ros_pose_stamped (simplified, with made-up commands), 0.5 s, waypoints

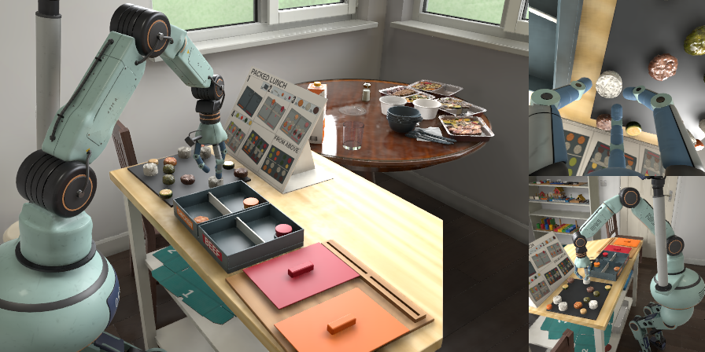R 324 387 62, 1 -5 -100, -21 98 -5, 42, tips 0 -48 147, 16 10 146, -17 10 147. Base. Camera 196 -1033 752, 18 88 -45, 98 -20 0
pose: {position: {x: 0.3238, y: 0.3872, z: 0.0616}, orientation: {x: -0.105, y: 0.994, z: -0.024, w: 0.003}}
gripper: {position: 0.0417}
thumb: {thumb_x: 0.0000, thumb_y: -0.0485, thumb_z: 0.1467}
index: {index_x: 0.0161, index_y: 0.0095, index_z: 0.1464}
middle: {middle_x: -0.0168, middle_y: 0.0096, middle_z: 0.1466}
base: {forward: 0.0000, left: 0.0000, turn_left: 0.000}

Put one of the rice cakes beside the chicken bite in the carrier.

pose: {position: {x: 0.3246, y: 0.3882, z: 0.0323}, orientation: {x: -0.104, y: 0.994, z: -0.024, w: 0.003}}
gripper: {position: 0.0418}
index: {index_x: 0.0162, index_y: 0.0097, index_z: 0.1463}
middle: {middle_x: -0.0170, middle_y: 0.0096, middle_z: 0.1465}
